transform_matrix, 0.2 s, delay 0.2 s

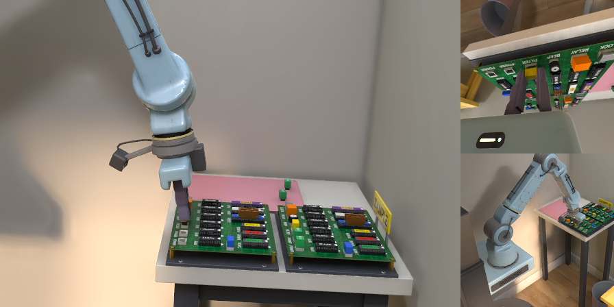R 584 -21 42, 19 0 -98, -1 100 0, 16. Camera 630 -1143 416, 2 97 -24, 100 0 6
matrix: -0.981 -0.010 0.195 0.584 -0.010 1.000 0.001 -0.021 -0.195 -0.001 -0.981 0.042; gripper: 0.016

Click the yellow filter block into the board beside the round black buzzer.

matrix: -0.981 -0.010 0.196 0.586 -0.010 1.000 0.001 -0.021 -0.196 -0.001 -0.981 0.027; gripper: 0.000
